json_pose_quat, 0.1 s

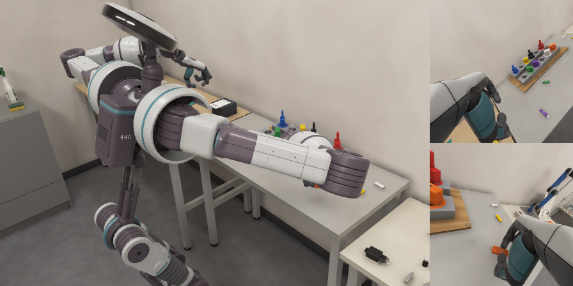R 587 -315 51, 2 1 -100, 64 -77 0, 5, tips 25 38 133, 27 73 135, 9 55 82. L 532 395 327, 0 1 -100, -97 26 0, 15, tips 24 -33 133, 26 -82 135, 9 -55 92. Base. Camera -432 -1093 1008, 49 72 -50, 79 -61 -9
{"right": {"position": [0.587, -0.315, 0.051], "rotation": [0.002, -0.941, -0.340, -0.009], "gripper": 0.005, "thumb": [0.025, 0.038, 0.133], "index": [0.027, 0.073, 0.135], "middle": [0.009, 0.055, 0.082]}, "left": {"position": [0.532, 0.395, 0.327], "rotation": [0.003, -0.609, 0.793, 0.003], "gripper": 0.015, "thumb": [0.024, -0.033, 0.133], "index": [0.026, -0.082, 0.135], "middle": [0.009, -0.055, 0.092]}, "base": [0.000, 0.000, 0.000]}

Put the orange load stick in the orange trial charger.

{"right": {"position": [0.612, -0.296, 0.070], "rotation": [-0.034, -0.897, -0.435, 0.064], "gripper": 0.000, "thumb": [0.025, 0.041, 0.132], "index": [0.027, 0.070, 0.134], "middle": [0.009, 0.055, 0.081]}, "left": {"position": [0.532, 0.396, 0.327], "rotation": [0.002, -0.609, 0.793, 0.003], "thumb": [0.025, -0.033, 0.134], "middle": [0.009, -0.055, 0.093]}}
